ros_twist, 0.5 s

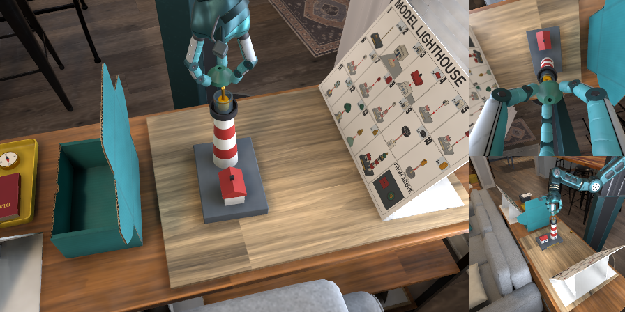R 157 -501 303, 0 1 -100, -98 19 0, 39, tips 0 -24 153, 28 16 153, -23 13 152. Base. Camera 343 -1026 792, -18 57 -80, 96 29 -1

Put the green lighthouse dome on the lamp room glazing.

twist: {linear: {x: 0.004, y: 0.003, z: -0.014}, angular: {x: -0.01, y: -0.02, z: 0.00}}
gripper: {position: 0.024}
thumb: {thumb_x: 0.000, thumb_y: 0.000, thumb_z: 0.000}
index: {index_x: 0.000, index_y: 0.000, index_z: 0.000}
middle: {middle_x: 0.000, middle_y: 0.000, middle_z: 0.000}
cmd_vel: {linear: {x: 0.000, y: 0.000}, angular: {z: 0.000}}
